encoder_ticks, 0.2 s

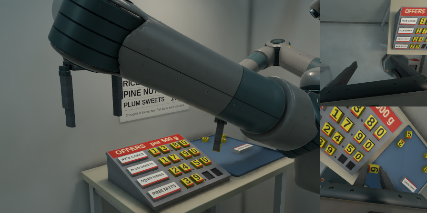R joints 110 37 -113 129 -96 74 65, 513 -160 109, 20 -4 -98, 43 -89 12, 39. L joints 145 60 -125 105 118 -98 38, 500 418 335, 0 0 -100, 0 -100 0, 128. Torso joints 625. Base. Camera -121 850 510, 67 -72 -20, -73 -68 -2
3304,2464,765,3514,960,2893,2790,39,3703,2736,624,3242,3386,929,2484,128,625,0,0,2048

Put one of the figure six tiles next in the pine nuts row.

3310,2331,779,3565,931,2894,2684,33,3703,2737,624,3242,3386,930,2484,128,625,0,0,2048
